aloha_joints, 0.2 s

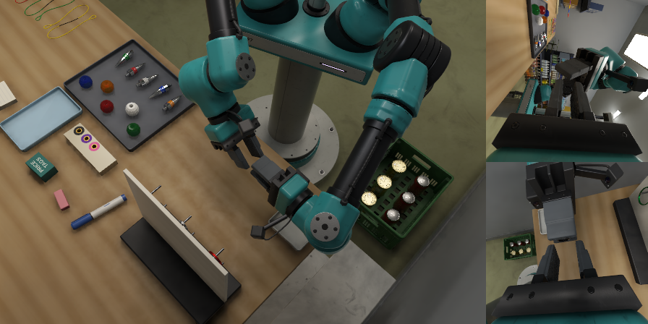R joints -21 41 88 29 29 -70, 685 38 164, 30 64 -71, 91 -42 0, 31. L joints -1 60 53 62 104 -23, 700 72 168, -42 -91 -1, -1 0 100, 17. Camera 1118 165 972, -45 -15 -88, -38 92 4
[-0.012, 1.051, 0.925, 1.086, 1.823, -0.394, 0.18, -0.369, 0.717, 1.541, 0.500, 0.505, -1.223, 0.33]

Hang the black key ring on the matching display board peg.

[-0.012, 1.051, 0.925, 1.086, 1.824, -0.394, 0.00, -0.378, 0.726, 1.528, 0.491, 0.505, -1.207, 0.33]
